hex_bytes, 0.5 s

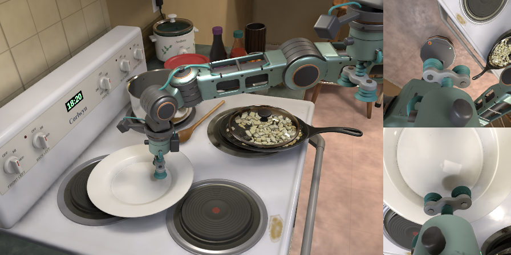R -122 618 702, -11 99 -3, -14 1 99, 40. L 242 305 512, 0 100 0, -22 0 98, 40. Camera 1583, -4 58 82, 100 7 0

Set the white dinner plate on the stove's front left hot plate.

7FF80081F8008007FF0008007FF8008008007FF000
